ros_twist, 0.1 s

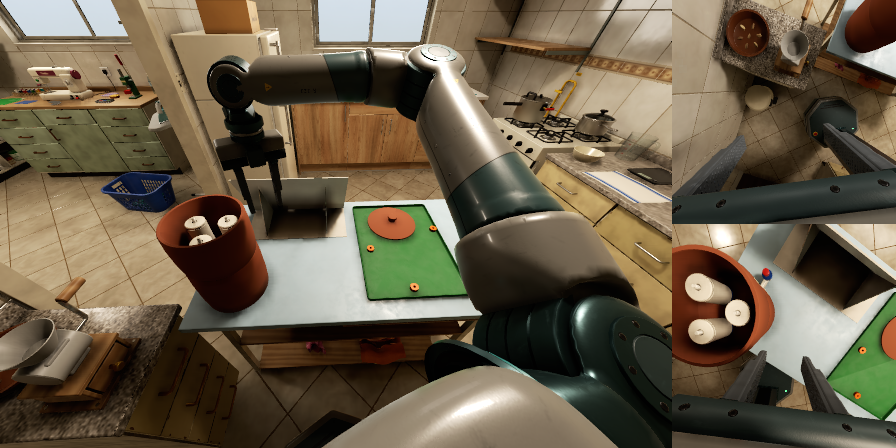R 596 -118 343, 0 1 -100, -4 -100 -1, 58. L 367 483 500, 0 0 -100, 0 -100 0, 128. Base. Head -31 43. Camera 126 -41 688, 63 -37 -68, -51 -86 0

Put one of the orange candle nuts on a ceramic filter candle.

right_twist: {linear: {x: -0.032, y: -0.232, z: -0.167}, angular: {x: -0.02, y: -0.01, z: 0.47}}
right_gripper: {position: 0.058}
left_twist: {linear: {x: 0.000, y: 0.000, z: 0.000}, angular: {x: 0.00, y: 0.00, z: 0.00}}
left_gripper: {position: 0.128}
cmd_vel: {linear: {x: 0.000, y: 0.000}, angular: {z: 0.00}}
head: {pan: 0.00, tilt: 0.00}
